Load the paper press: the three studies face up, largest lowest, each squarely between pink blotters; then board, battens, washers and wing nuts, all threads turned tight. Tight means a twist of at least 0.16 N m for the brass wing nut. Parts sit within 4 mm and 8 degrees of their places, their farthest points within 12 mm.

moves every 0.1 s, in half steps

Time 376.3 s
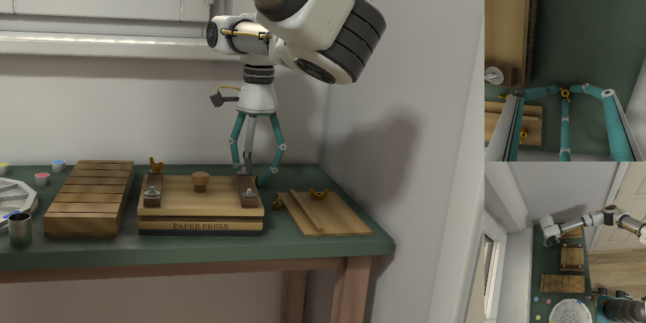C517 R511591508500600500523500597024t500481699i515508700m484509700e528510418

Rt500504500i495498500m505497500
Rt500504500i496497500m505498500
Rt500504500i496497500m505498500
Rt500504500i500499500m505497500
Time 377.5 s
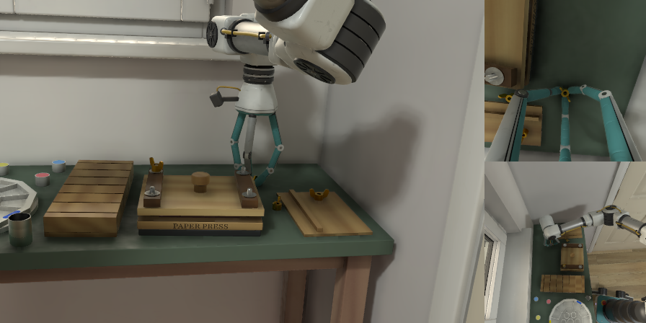C517 R510591508500600500523500597011t500487699i510507700m491505699e528510418

hold
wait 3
R498492498
R498484498
R498468496500498500500
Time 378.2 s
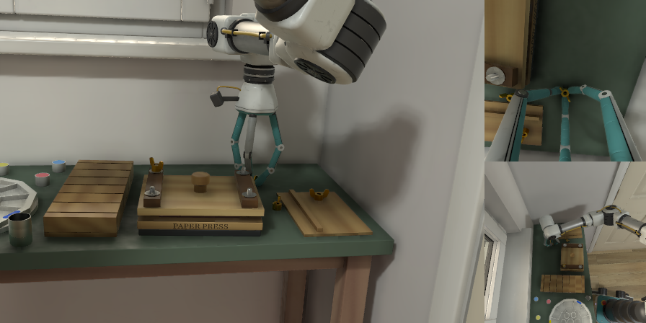C517 R511591508500600500523500597011t500487699i510507699m491505699e528510418

R498450494500496500500
R497424482500488500500
R496402468500476500500
R494392451500460500500
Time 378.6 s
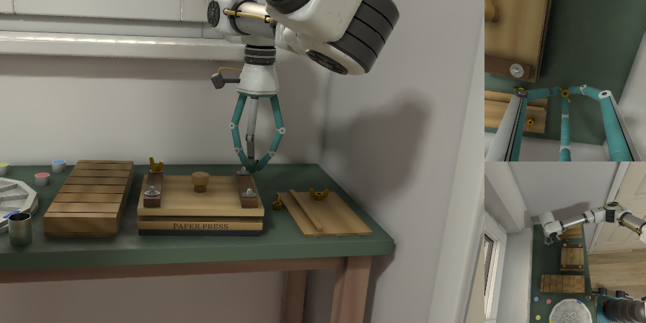C517 R511580506500600500516500599011t500487699i510507699m491505699e532506416

R491398435500446500500
R490428419500426500500i486490494
R489460405500408500500
R488484397498398500500
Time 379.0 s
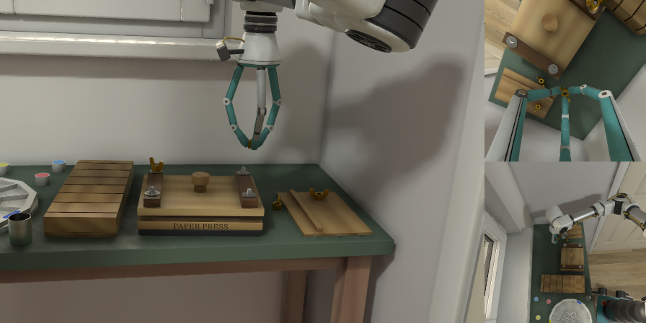C517 R509566493500600501476499597011t500487699i510506699m491505699e542498407

R488494393498394500500
R488498395498392500500
R488500397498394500500
R488506397498400500500
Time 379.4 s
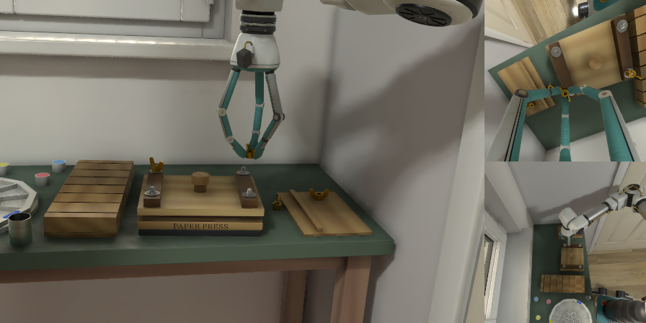C517 R508566476501600500423500564011t500487699i510506699m491505699e550489394

R489514401498410500500
R490518419498432500500
R492516443500456500500
R494510469500478502500
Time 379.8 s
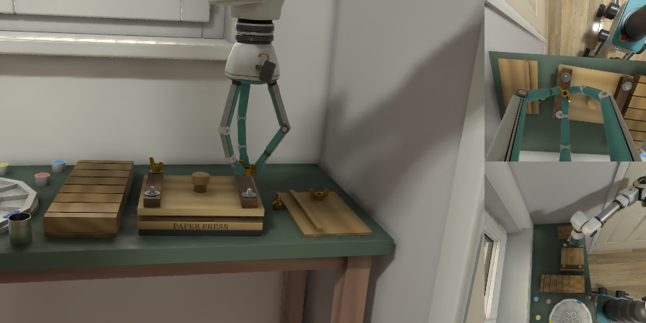C517 R507569462501600500404501527011t500487699i510506699m491505699e554481385

hold
hold
hold
hold
R501498492
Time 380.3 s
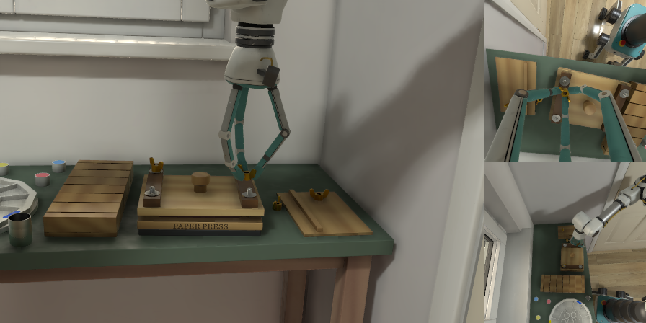C517 R506570460500600500402500521011t500487699i510506699m491505699e554480383

R501500486i486489494m512493495
R504504478
R504508476
R503510482
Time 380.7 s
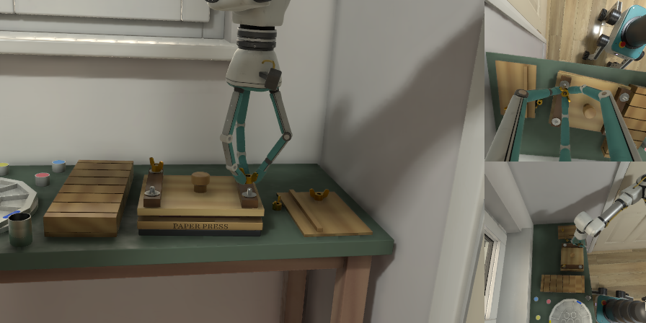C517 R507571457500600500402500521011t500487699i511506700m491505699e555477381

R501512488
R500510496
R500510498500500498500
R498508500
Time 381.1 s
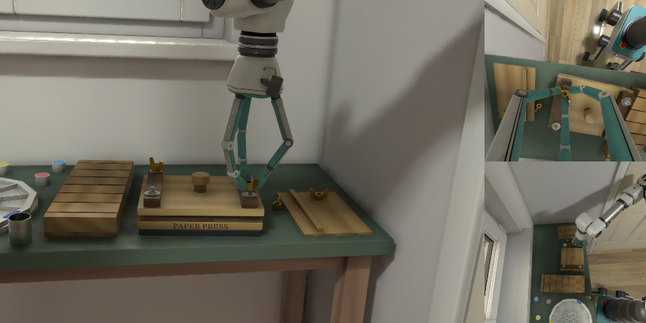C517 R508573456500600500402500521011t500487699i511506699m491505699e555477381

R498510498
R498508498500506500500
R498508498500518500500
R500508498500548500500
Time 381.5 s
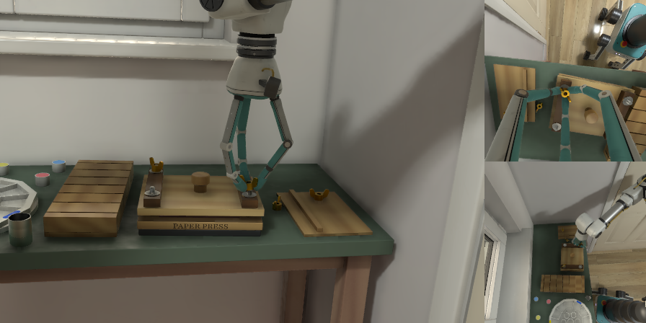C517 R508573456501600500403500524011t500488699i511506699m491506699e555478381

R500508498500582502500m511492496
R500506498500610502500
R500506496500626502500
R498500498500632500500
